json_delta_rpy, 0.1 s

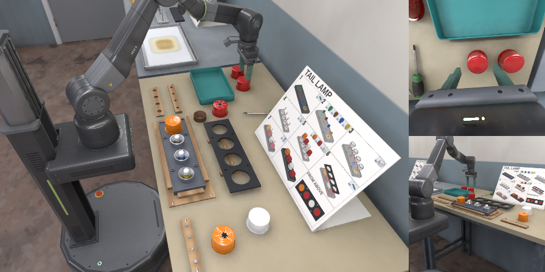R 688 148 80, 0 0 -100, 1 100 0, 76. Base. Camera 236 -892 760, 18 70 -69, 97 -25 0

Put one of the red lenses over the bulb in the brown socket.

{"arm": {"position": {"x": 0.2, "y": 0.8, "z": -7.9}}}
